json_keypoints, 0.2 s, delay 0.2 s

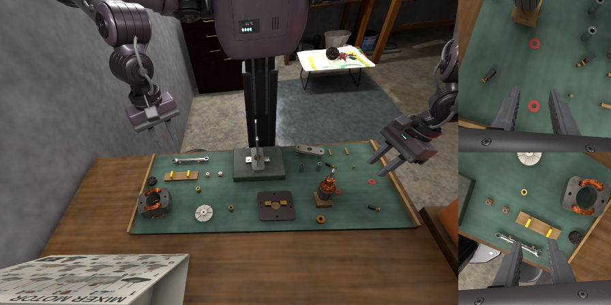R 464 -268 225, 1 1 -100, 55 -83 0, 29. L 481 301 99, 10 -43 -90, -97 -23 0, 34. Base. Camera 879 -22 623, -66 -13 -74, -6 99 -13
{"right": {"points": [462.9, -269.2, 344.8, 450.4, -247.7, 224.9, 477.4, -288.6, 224.8]}, "left": {"points": [469.1, 352.8, 206.8, 454.8, 295.4, 99.0, 507.3, 307.6, 99.0]}, "base": [0.0, 0.0, 0.000]}

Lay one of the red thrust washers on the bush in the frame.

{"right": {"points": [466.2, -273.6, 348.7, 453.1, -253.0, 228.7, 479.0, -294.5, 228.7]}, "left": {"points": [473.2, 367.5, 159.6, 448.6, 311.5, 52.9, 502.4, 313.7, 52.9]}, "base": [-0.2, 0.0, 0.000]}
